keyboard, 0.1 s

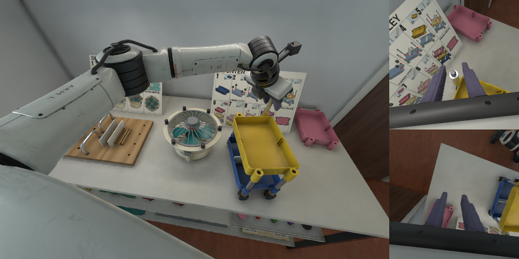R 572 214 229, 0 100 0, -100 0 -3, 32. L 287 342 439, 53 79 33, 52 0 -85, 38. Base. Head 23 48. Camera 599, 0 74 67, 100 0 0

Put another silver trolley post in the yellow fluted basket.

L> r2
